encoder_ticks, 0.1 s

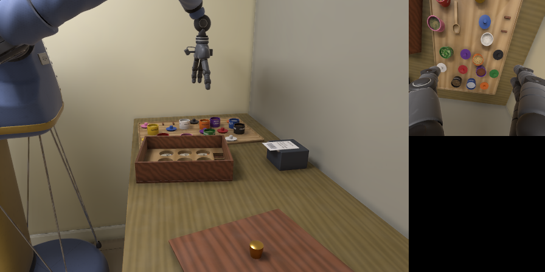R joints 119 10 -116 90 -69 28 79, 798 64 244, 0 0 -100, 0 100 0, 152, tips 0 -92 177, 15 90 178, -15 90 178. Torso joints 670. Base. Camera 385 -1275 475, 29 90 -34, 95 -30 1
3400,2157,724,3070,1264,2370,2947,152,0,-92,177,15,90,178,-15,90,178,670,0,0,2048

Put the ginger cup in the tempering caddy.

3396,2156,719,3069,1271,2367,2925,152,0,-86,177,15,84,178,-15,84,178,670,0,0,2048
